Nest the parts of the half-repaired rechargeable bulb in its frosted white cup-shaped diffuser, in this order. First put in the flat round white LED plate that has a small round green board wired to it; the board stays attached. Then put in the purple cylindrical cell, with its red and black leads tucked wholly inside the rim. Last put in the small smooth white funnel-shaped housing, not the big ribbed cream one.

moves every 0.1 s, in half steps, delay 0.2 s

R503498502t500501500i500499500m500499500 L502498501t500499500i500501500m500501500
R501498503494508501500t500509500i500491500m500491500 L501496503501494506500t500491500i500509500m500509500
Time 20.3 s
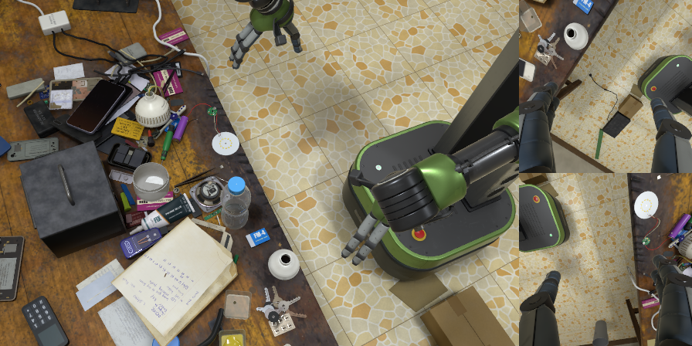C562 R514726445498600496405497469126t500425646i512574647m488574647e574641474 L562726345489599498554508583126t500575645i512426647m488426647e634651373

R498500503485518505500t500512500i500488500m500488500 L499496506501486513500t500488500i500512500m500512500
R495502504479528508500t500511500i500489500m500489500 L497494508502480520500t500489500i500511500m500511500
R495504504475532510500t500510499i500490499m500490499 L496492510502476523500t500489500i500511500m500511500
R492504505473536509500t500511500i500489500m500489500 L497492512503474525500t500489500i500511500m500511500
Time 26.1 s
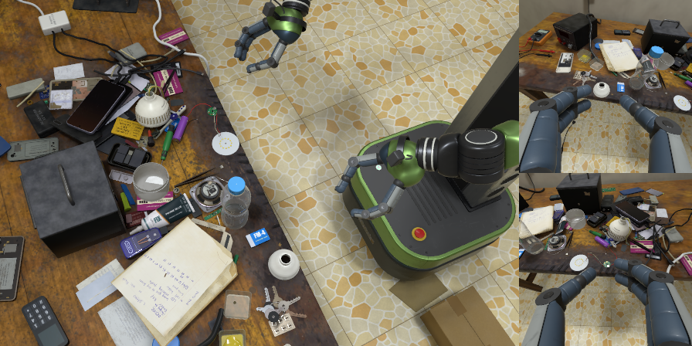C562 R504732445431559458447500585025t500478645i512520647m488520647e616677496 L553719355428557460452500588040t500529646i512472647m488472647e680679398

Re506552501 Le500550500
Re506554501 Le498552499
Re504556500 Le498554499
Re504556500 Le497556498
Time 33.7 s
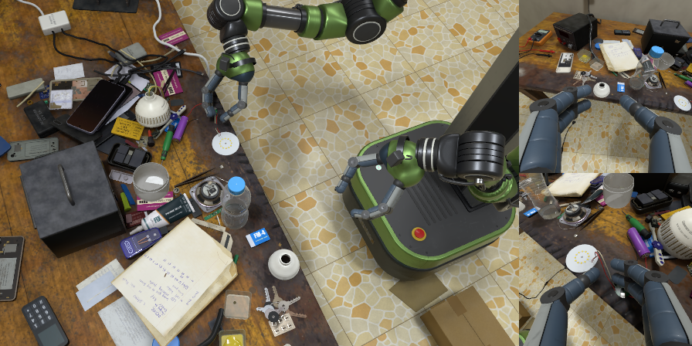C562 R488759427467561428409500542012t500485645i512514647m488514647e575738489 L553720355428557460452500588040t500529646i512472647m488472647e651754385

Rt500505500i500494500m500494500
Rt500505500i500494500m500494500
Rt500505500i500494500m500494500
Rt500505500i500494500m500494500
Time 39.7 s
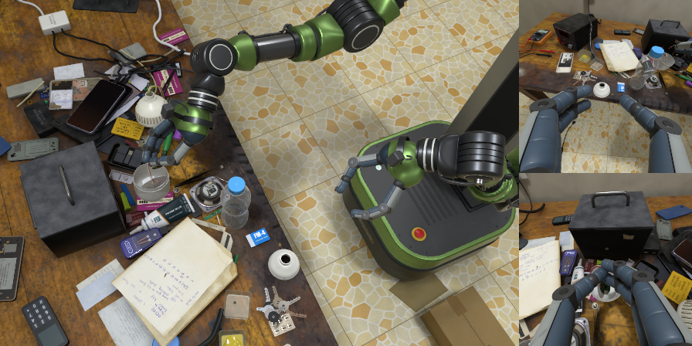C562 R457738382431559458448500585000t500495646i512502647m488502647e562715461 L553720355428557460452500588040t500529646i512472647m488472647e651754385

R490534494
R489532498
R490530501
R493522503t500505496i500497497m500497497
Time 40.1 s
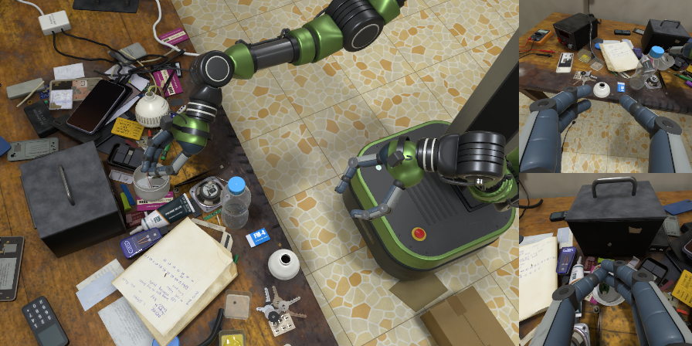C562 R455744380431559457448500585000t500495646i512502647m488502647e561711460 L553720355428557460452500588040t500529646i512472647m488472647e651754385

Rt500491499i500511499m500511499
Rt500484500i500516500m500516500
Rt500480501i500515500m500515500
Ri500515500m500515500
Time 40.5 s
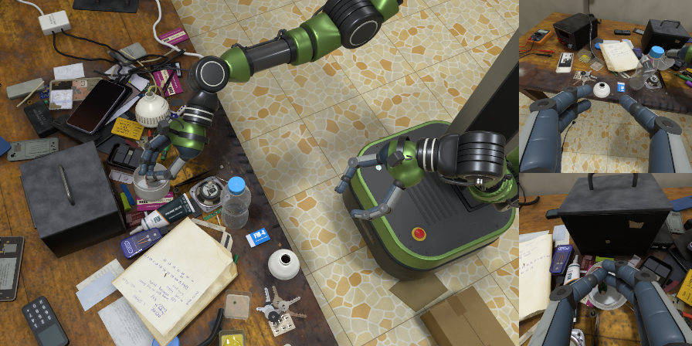C562 R454747380431559457448500585003t500489645i512509646m488509646e560709460 L553720355428557460452500588040t500529646i512472647m488472647e651754385

Rt500494500i500509500m500509500
hold
R506496501m500502500
R514490504
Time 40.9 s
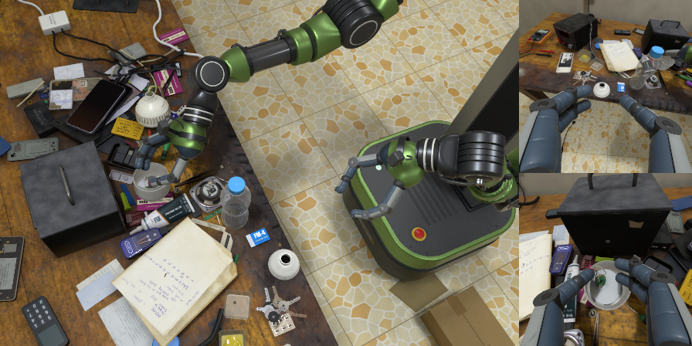C562 R454747380431559457448500585030t500476645i512523646m488523646e560709460 L553720355428557460452500588040t500529646i512472647m488472647e651754385

R525484509
R532478513
R534476514
R526480511
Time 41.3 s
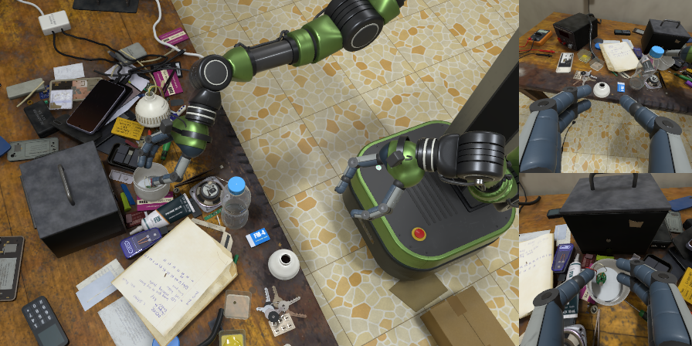C562 R457745382431559457448500585030t500476645i512523646m488523646e562714461 L553720355428557460452500588040t500529646i512472647m488472647e651754385

hold
hold
hold
hold
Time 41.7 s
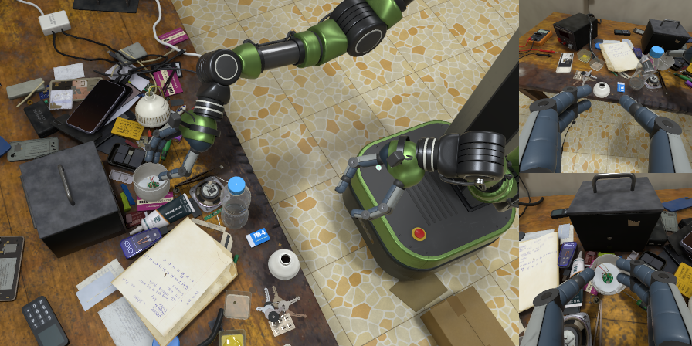C562 R459743382431559458448500585030t500476645i512523646m488523646e565719462 L553720355428557460452500588040t500529646i512472647m488472647e651754385

hold
hold
hold
hold
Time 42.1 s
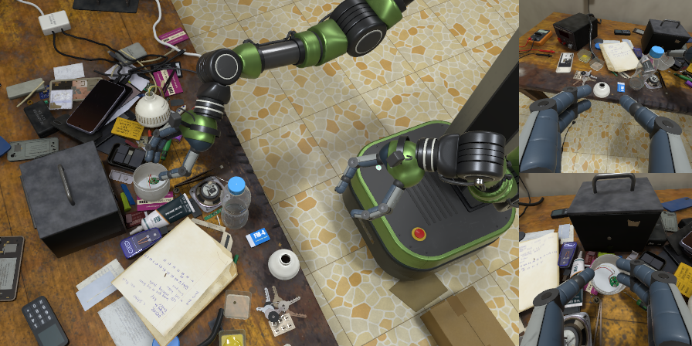C562 R459743383431559458448500585030t500476645i512523646m488523646e565719462 L553720355428557460452500588040t500529646i512472647m488472647e651754385

R512476507t500491500i500509500m500509500
R521456516501502498500t500483500i500517500m500517500
R526450523500508493500t500478500i500522500m500522500
R522458528501516484500
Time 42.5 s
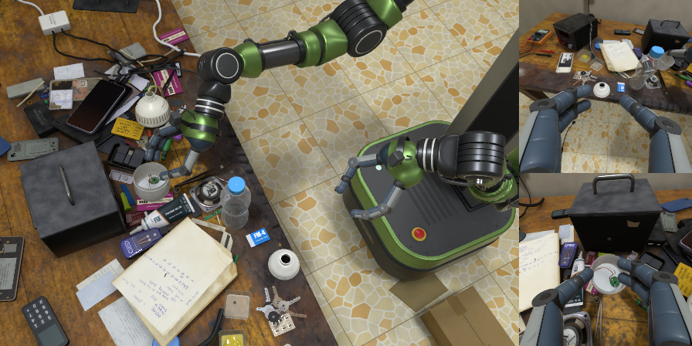C562 R461741383431559458448500585045t500468646i512530647m488530647e566720462 L553720355428557460452500588040t500529646i512472647m488472647e651754385

R517470529500524477500
R511480531502528471500
R511488531503530469500
R509490531502532466500
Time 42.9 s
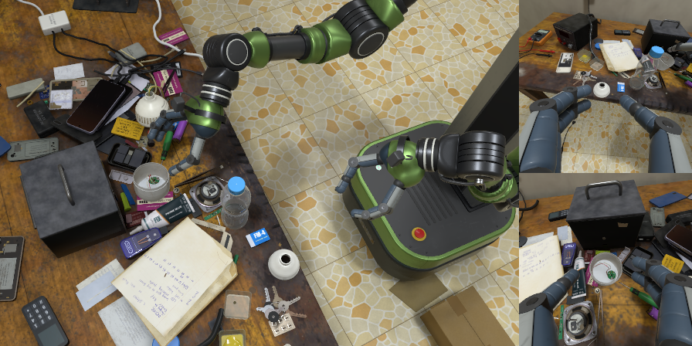C562 R463736388434566465457505590076t500453646i512546647m488546646e567721463 L553720355428557460452500588040t500529646i512472647m488472647e651754385

R508492533502532466500
R508492533502534466500
R507496535502534466500
R509498534502534466500
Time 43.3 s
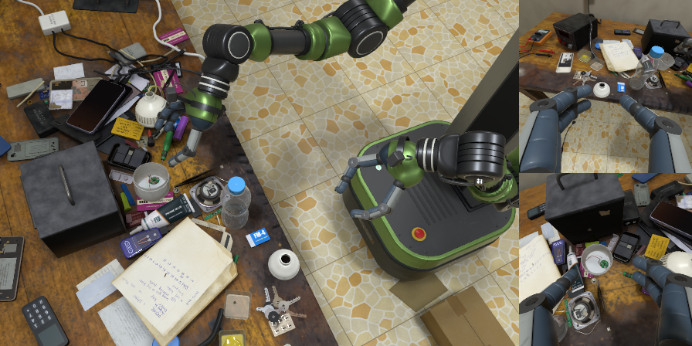C562 R465735394444580479478510597077t500452645i512546647m488546646e565719462 L553720355428557460452500588040t500529646i512472647m488472647e651754385

R507500535502532466500
R508504536502532466500
R508510540502532466500
R508516543502534466500
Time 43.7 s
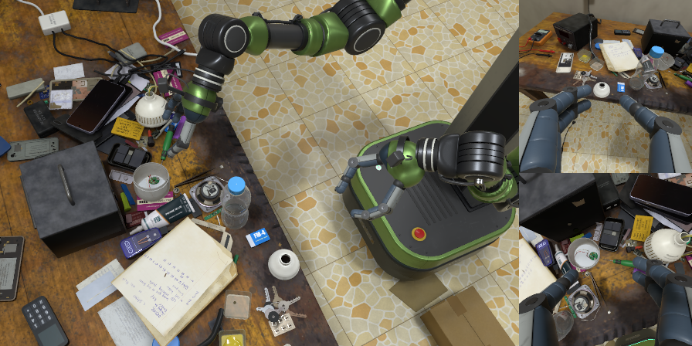C562 R466735399455588488495511599077t500452645i512546647m488546646e563716461 L553720355428557460452500588040t500529646i512472647m488472647e651754385

R511524547502534466500
R511530550502532466500
R510534551502532466500
R509538553502532466500
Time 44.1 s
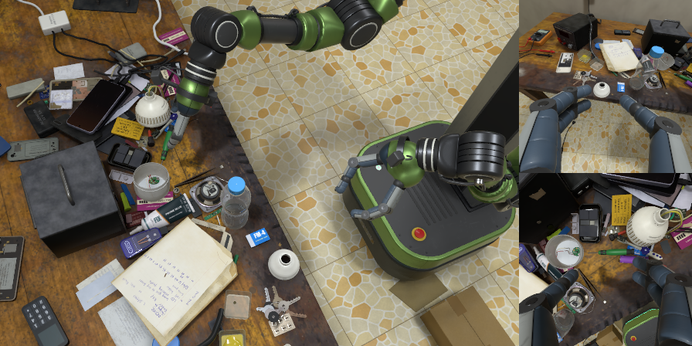C562 R467739406471596496516509598077t500452645i512546647m488546646e561713462 L553720355428557460452500588040t500529646i512472647m488472647e651754385

R511542554504532467500
R510542551503532469500
R507530538503524476500
R506514520
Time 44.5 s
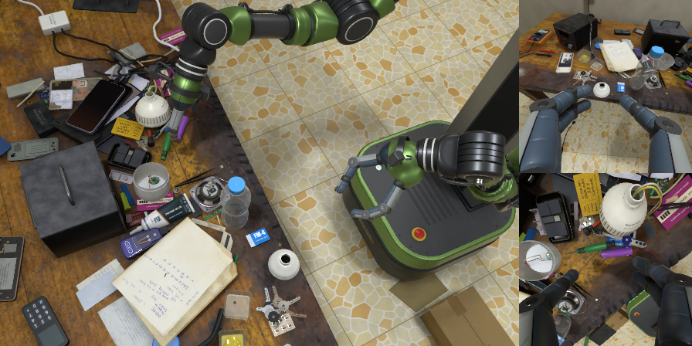C562 R469746415489599501534503594077t500452645i512546647m488546646e558711465 L553720355428557460452500588040t500529646i512472647m488472647e651754385

hold
hold
hold
hold
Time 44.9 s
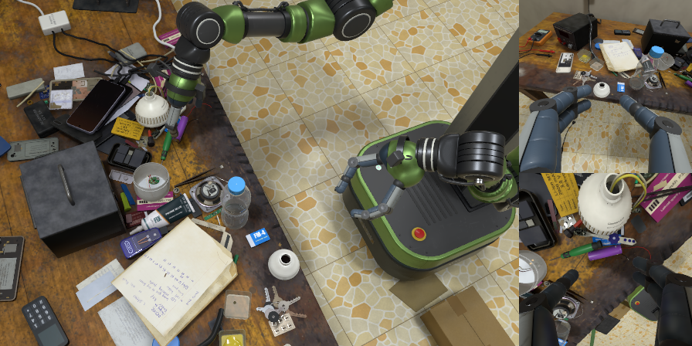C562 R470748417495600502540500592077t500452645i512546647m488546646e557710466 L553720355428557460452500588040t500529646i512472647m488472647e651754385

R501516503500498500500
R500532504
R500542504
R499542502499498502500
R499538502
